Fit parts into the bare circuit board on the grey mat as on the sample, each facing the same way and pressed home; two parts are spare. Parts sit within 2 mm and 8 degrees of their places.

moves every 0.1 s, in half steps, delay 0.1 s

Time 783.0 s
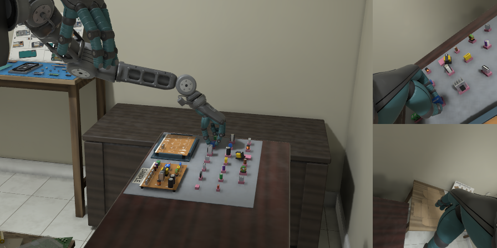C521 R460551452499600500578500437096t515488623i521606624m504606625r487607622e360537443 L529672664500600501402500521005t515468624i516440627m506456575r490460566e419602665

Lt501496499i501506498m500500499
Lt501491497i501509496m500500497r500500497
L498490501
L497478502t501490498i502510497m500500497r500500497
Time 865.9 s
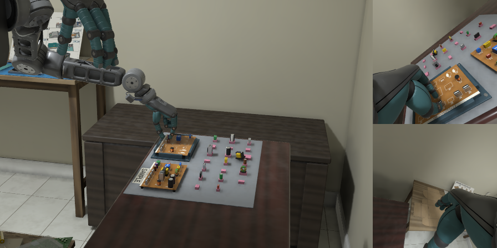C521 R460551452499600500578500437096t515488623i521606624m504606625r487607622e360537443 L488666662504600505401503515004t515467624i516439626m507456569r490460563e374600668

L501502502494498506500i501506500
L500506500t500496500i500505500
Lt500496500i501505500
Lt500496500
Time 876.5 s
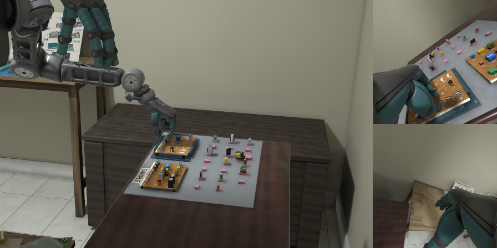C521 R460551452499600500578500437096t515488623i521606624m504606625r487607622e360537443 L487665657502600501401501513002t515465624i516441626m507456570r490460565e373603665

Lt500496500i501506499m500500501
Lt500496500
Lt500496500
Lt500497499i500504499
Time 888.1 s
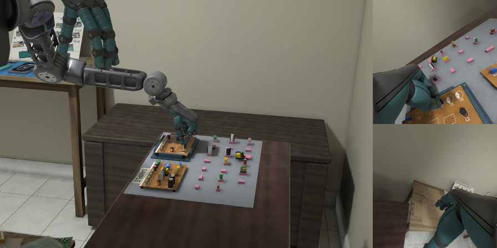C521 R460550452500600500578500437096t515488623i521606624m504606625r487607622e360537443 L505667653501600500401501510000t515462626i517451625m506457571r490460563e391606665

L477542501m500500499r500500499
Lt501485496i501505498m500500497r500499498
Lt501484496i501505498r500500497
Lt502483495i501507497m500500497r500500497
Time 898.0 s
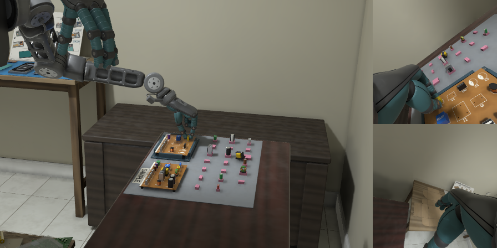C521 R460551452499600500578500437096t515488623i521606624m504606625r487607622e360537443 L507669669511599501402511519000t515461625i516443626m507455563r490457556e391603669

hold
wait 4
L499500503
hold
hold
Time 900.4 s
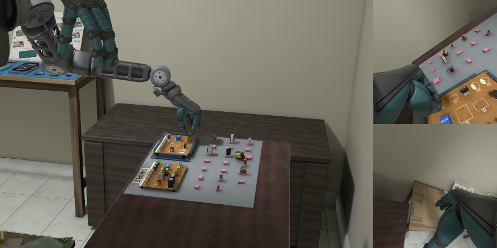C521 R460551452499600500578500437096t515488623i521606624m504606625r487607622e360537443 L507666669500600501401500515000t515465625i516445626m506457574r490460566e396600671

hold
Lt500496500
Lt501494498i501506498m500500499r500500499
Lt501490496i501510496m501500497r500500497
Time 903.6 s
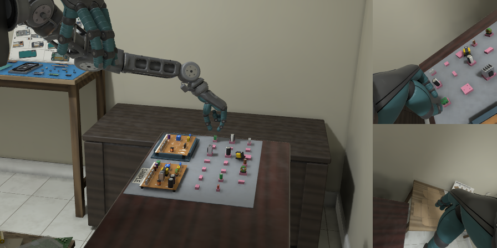C521 R460551452499600500578500437096t515488623i521606624m504606625r487607622e360537443 L531665682500600501402499521006t515469624i515437625m507457574r490460566e424596667

hold
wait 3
L498502501
hold
hold
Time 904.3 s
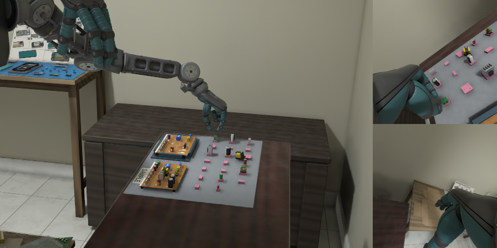C521 R460551452499600500578500437096t515488623i521606624m504606625r487607622e360537443 L531666682500600501402499521007t515469624i515437625m507457574r490460566e424596667

hold
L505512489
L508524483
L506528487
L501524494t500495500i500504500
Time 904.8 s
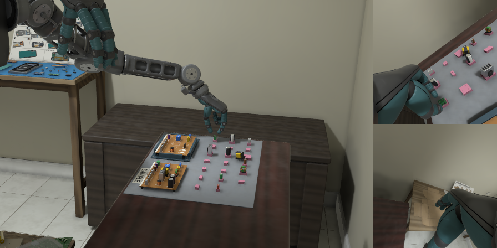C521 R460551452499600500578500437096t515488623i521606624m504606625r487607622e360537443 L532669680500600501402499521007t515469624i515437625m507457574r490460566e425598665

L500516500
L500510500t500495500i500505500
Lt500496500i500505500
L500502500t500501500i500505500
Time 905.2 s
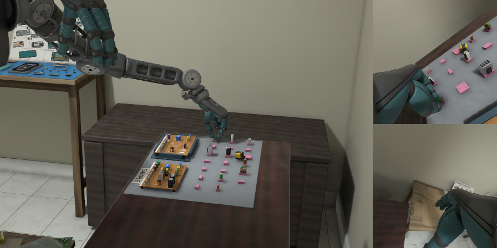C521 R460551452499600500578500437096t515488623i521606624m504606625r487607622e360537443 L532672680500600501402499521001t515465624i516441625m507457574r490460566e426599664

Lt501497499i501503499
Lt501492497i501506497m500500497r500500498
L498500501t501490497i501506497r500500497
L500490500t501490497i501508497m500500497
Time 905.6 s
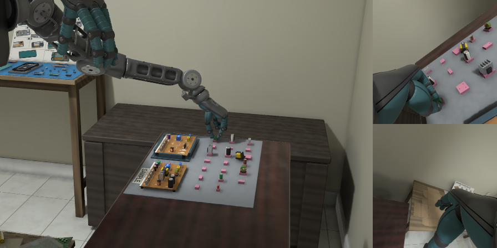C521 R460551452499600500578500437096t515488623i521606624m504606625r487607622e360537443 L532672680500600501402499521000t515465624i516443625m507457574r490460565e426599664

L497476499m500500497r500500497
L478466500t501492498m500500497r500500497
L452466500m500500497
L411476499500496500500m500500497r500500497
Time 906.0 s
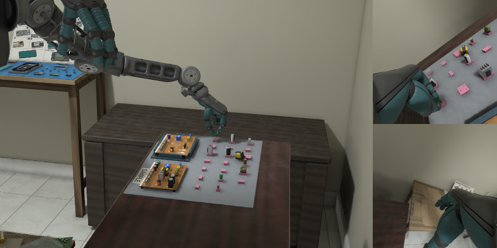C521 R460550452500600500578500437096t515488623i521606624m504606625r487607622e360537443 L530668680500600501402500521000t515463624i516443625m507457570r490460561e423598667

L379486498499494498500e365500531
L360498498499492498500m500500497r500499497
L366508500499494498500
L401516498499496498500m500500497
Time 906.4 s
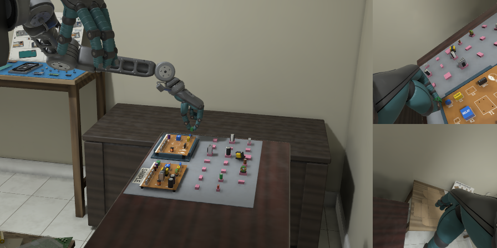C521 R460551452499600500578501437096t515488623i521606624m504606625r487607622e360537443 L507664680501600502401501517000t515463624i516443625m507456567r490460558e396598673

L437520498m500499498r500499499
L473514499498498501500
hold
L500502500m500499499r500499499
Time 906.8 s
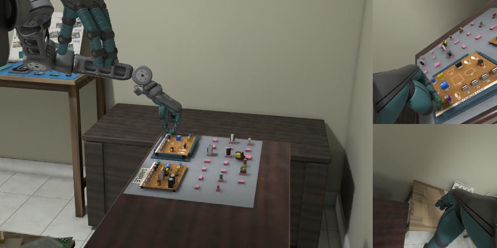C521 R460551452499600500578500437096t515488623i521606624m504606625r487607622e360537443 L491667679502600501401501515000t515463624i516443625m507456564r490458557e381598671

hold
hold
L500502500499504498500
L500504500501508497500
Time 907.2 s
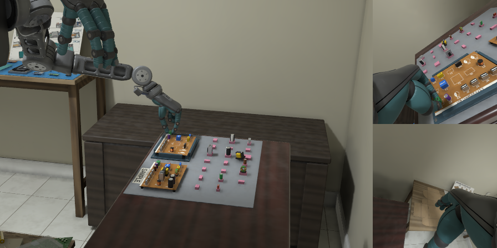C521 R460551452499600500578500437096t515488623i521606624m504606625r487607622e360537443 L491668679501600501401501515000t515463624i516443625m507455563r490457556e381598671

L500506500
L500506500500502500500
L500506500
L500504500
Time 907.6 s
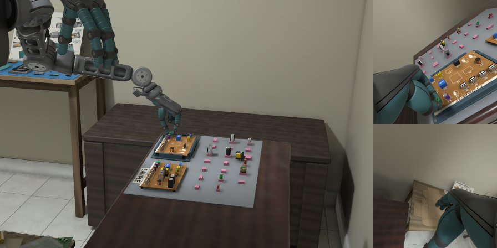C521 R460551452499600500578500437096t515488623i521606624m504606625r487607622e360537443 L491669679502600501402502518000t515463624i516443625m507455563r490457556e381598671

L500502500
hold
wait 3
L500502500t501496499i501504499
Lt499500500i500501500
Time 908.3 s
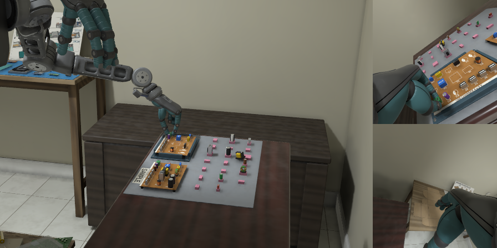C521 R460551452499600500578500437096t515488623i521606624m504606625r487607622e360537443 L491669679502600501402502518000t515463624i516443625m507455563r490457556e381598671

Lt500502500i500498500
Lt500503500i499497500
hold
Li500499500
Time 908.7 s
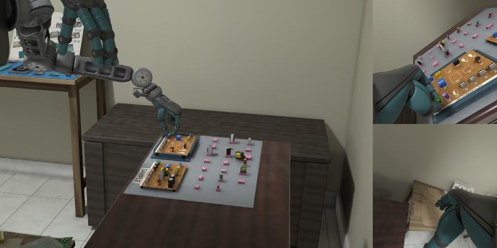C521 R460551452499600500578500437096t515488623i521606624m504606625r487607622e360537443 L491670679502600501402502518003t515466624i516440625m507455563r490457556e381599671

L500498500t500501500m500502503r500502504
L500486500t500501500i500499500m500501504r500503506
L500474500m500500506r500503507
L500478500499496503500m500500504r500501506
L500490500502494506500t500495500i500505500m499501508r500500505e502506496
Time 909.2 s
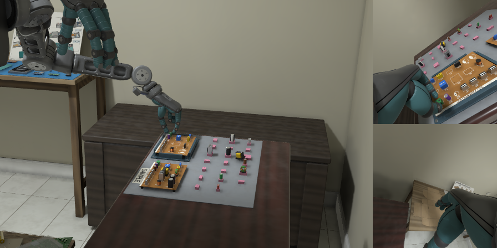C521 R460551452499600500578500437096t515488623i521606624m504606625r487607622e360537443 L491667679502600501402502518005t515467624i516439625m507456567r490460561e381598671

L502500499501494504500m499501506r500499503
L500504500i500506500
L498504501t500496500i501506500
Lt500496500i501506500
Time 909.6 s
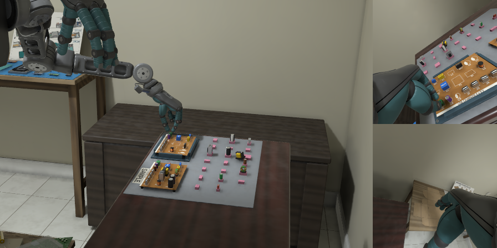C521 R460551452499600500578500437096t515488623i521606624m504606625r487607622e360537443 L491666679500600501401500515000t515463624i516443626m506457574r490460566e381599671

Lt500496500
Lt500498500
Lt501494498i501507498m500500499r500500499
L502504499m500500497r500500497
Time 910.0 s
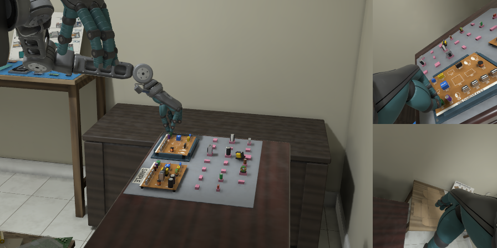C521 R460551452499600500578500437096t515488623i521606624m504606625r487607622e360537443 L491666679500600501401500515000t515460625i517448626m506457574r490460566e381599671

L502508499
L497516499m500500497r500500497
L490524499t501493498i501507498m500500497r500499498
L484534498t501488496i502511496m500500497r500500497
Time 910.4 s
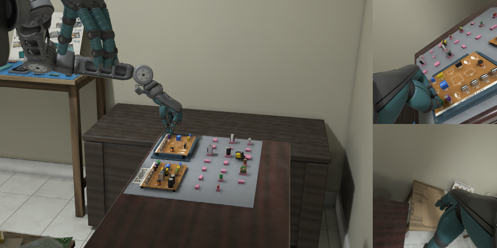C521 R460551452499600500578500437096t515488623i521606624m504606625r487607622e360537443 L491667679500600501401500515000t515460624i517450625m506457571r490460563e381599670

L479540497t501486495i502513495m500500497r500500497
L476542496501502504500i502511496m501500497r500500497
Lt501491498i501506498r500499498
Lt501485495i502513494m500500497r500499498
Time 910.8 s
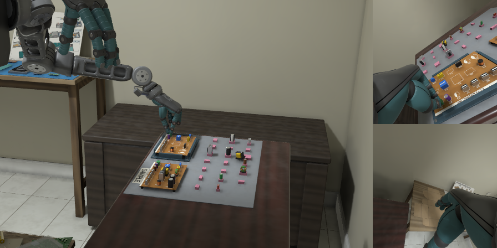C521 R461551452500600500578500437096t515488623i521606624m504606625r487607622e360537443 L491668679502600501401502515000t515460624i517451625m506456567r490459559e380600669

Lt500491498i500506498m500499499r500499500
L481538496t502484495i503514495
L489514498m500499499r500499499
L500490500
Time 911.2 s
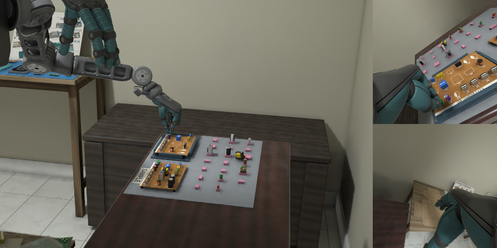C521 R460551452500600500578500437096t515488623i521606624m504606625r487607622e360537443 L491668679502600501401501515000t515460625i517450625m507456565r490458558e380600670

L503488498t501486495m500500498r500499498
L504490499
Lt501488495i500512495m500500499
hold
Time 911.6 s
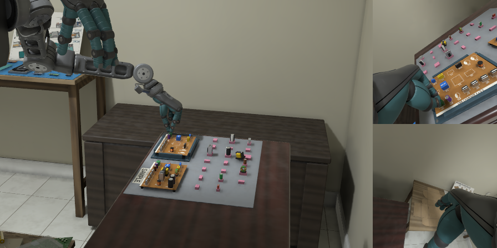C521 R460551452499600500578500437096t515488623i521606624m504606625r487607622e360537443 L491666679499600501401499515000t515458625i519449626m507455564r490457557e381599671

Lt502487495i501513495
L503498501500498500500t502486495
L519486500500490500500
L542474499500478500500t502491497i502508497m500499498r499499498
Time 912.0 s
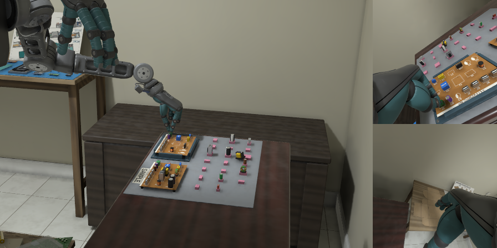C521 R460550452499600500578500437096t515488623i521606624m504606625r487607622e360537443 L492666679499600501401499515000t514459624i517449625m507455563r490457556e382599671

L582474497500458500500t501497499i501502499m500500501r500501501
L614484495500440500500t501498499i500501500m500501503r500501503
L634492493500430500500t500501499i499496501m500501505r500502504
L642498493502426499500t500507499i498488501m500500506r500501505
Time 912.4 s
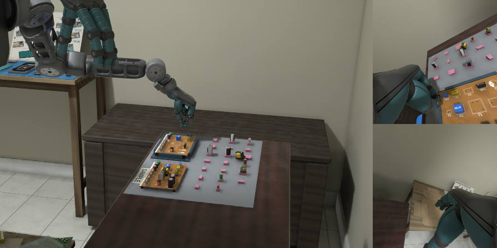C521 R460551452499600500578500437096t515488623i521606624m504606625r487607622e360537443 L507661679499600500401499486000t514461625i518450625m507455564r490458557e394603668

L639502493502426499500t500512500i498484501m500500506r500501506
L629504492502432499500i499486499m500500506r500501506e653486445
L596506497503450501500m500501504e621470459
L560508504504468499500i499497500m500500502e580478465
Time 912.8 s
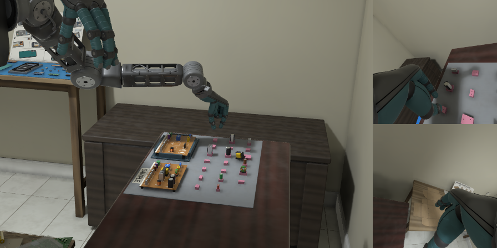C521 R460550452499600500578500437096t515488623i521606624m504606625r487607622e360537443 L536662677499600499422499437010t514471624i516436626m507456571r490459564e426607656

L526510500502484499500t501501500m500500501e538492478
Lt501500500
hold
hold
